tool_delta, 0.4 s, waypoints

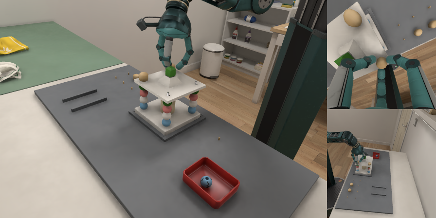R 37 275 650, 0 100 1, 31 0 95, 29, tips 0 -23 152, 19 11 151, -20 12 152. Base. Camera 429, 3 56 83, 100 -5 0

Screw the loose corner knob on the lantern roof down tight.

R501500499500500404496t500503501i499499501m503498501 B500500500
